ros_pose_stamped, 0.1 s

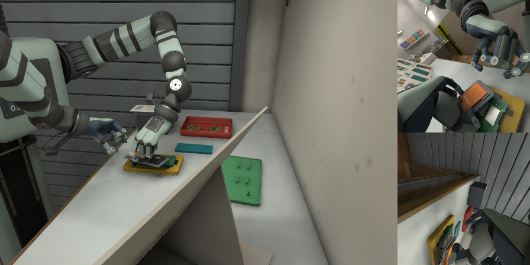R 333 86 55, 74 21 -64, -28 96 -1, 28, tips 13 11 90, 13 67 92, 5 37 62, -8 34 55. L 404 81 42, -22 -1 -98, 6 100 -2, 22, tips 14 -15 91, 14 -62 92, 5 -38 53, -9 -37 47. Base. Camera 773 -390 376, -37 83 -41, 91 41 1
right_pose: {position: {x: 0.3333, y: 0.0857, z: 0.0555}, orientation: {x: -0.130, y: 0.896, z: 0.056, w: 0.420}}
right_gripper: {position: 0.0282}
right_thumb: {thumb_x: 0.0130, thumb_y: 0.0112, thumb_z: 0.0904}
right_index: {index_x: 0.0132, index_y: 0.0674, index_z: 0.0919}
right_middle: {middle_x: 0.0050, middle_y: 0.0365, middle_z: 0.0623}
right_ring: {ring_x: -0.0082, ring_y: 0.0336, ring_z: 0.0553}
left_pose: {position: {x: 0.4036, y: 0.0808, z: 0.0417}, orientation: {x: -0.030, y: -0.993, z: 0.009, w: 0.110}}
left_gripper: {position: 0.0225}
left_thumb: {thumb_x: 0.0145, thumb_y: -0.0151, thumb_z: 0.0908}
left_index: {index_x: 0.0138, index_y: -0.0624, index_z: 0.0917}
left_middle: {middle_x: 0.0054, middle_y: -0.0380, middle_z: 0.0529}
left_ring: {ring_x: -0.0085, ring_y: -0.0366, ring_z: 0.0467}
base: {forward: 0.0000, left: 0.0000, turn_left: 0.000}

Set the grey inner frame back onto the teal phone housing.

right_pose: {position: {x: 0.3334, y: 0.0856, z: 0.0554}, orientation: {x: -0.130, y: 0.896, z: 0.055, w: 0.420}}
right_gripper: {position: 0.0283}
right_thumb: {thumb_x: 0.0133, thumb_y: 0.0107, thumb_z: 0.0902}
right_index: {index_x: 0.0132, index_y: 0.0675, index_z: 0.0919}
right_middle: {middle_x: 0.0050, middle_y: 0.0364, middle_z: 0.0618}
right_ring: {ring_x: -0.0083, ring_y: 0.0336, ring_z: 0.0554}
left_pose: {position: {x: 0.4042, y: 0.1010, z: 0.0410}, orientation: {x: 0.100, y: -0.988, z: 0.021, w: 0.114}}
left_gripper: {position: 0.0071}
left_thumb: {thumb_x: 0.0135, thumb_y: -0.0201, thumb_z: 0.0898}
left_index: {index_x: 0.0142, index_y: -0.0573, index_z: 0.0902}
left_middle: {middle_x: 0.0054, middle_y: -0.0381, middle_z: 0.0528}
left_ring: {ring_x: -0.0085, ring_y: -0.0366, ring_z: 0.0466}
base: {forward: -0.0002, left: -0.0002, turn_left: 0.000}
